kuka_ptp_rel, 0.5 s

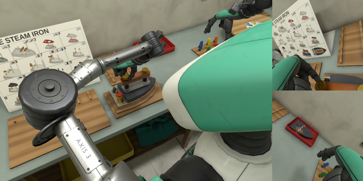R joints 99 112 -57 130 91 -80 32, 380 -419 242, 0 0 -100, 98 -20 1, 96, tips 15 -12 123, 24 106 124, 6 106 125, -10 40 66, -21 39 59. L joints 124 9 -102 97 73 -93 110, 518 -51 149, 5 3 -100, -92 -40 -5, 10, tips 15 -29 124, 15 -65 125, 6 -44 67, -10 -40 59, -21 -40 54. Torso joints 175. Base. Camera 73 240 655, 53 -40 -75, -63 -78 -2

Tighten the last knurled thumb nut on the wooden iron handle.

R: PTP_REL {A1 0.05, A2 0.19, A3 -0.08, A4 -0.02, A5 0.10, A6 0.12, A7 -0.16}
L: PTP_REL {A1 -2.26, A2 11.33, A3 1.83, A4 8.63, A5 -5.21, A6 17.47, A7 -25.25}
L: GRIP(0.0)
L: SET_thumb({thumb_x -0.6, thumb_y 2.5, thumb_z 1.2})
L: SET_index({index_x -0.3, index_y -2.2, index_z 1.0})
L: SET_middle({middle_x 0.1, middle_y -1.0, middle_z -2.7})
L: SET_ring({ring_x 0.1, ring_y -0.6, ring_z -1.4})
L: SET_little({little_x -0.3, little_y -1.0, little_z -0.6})
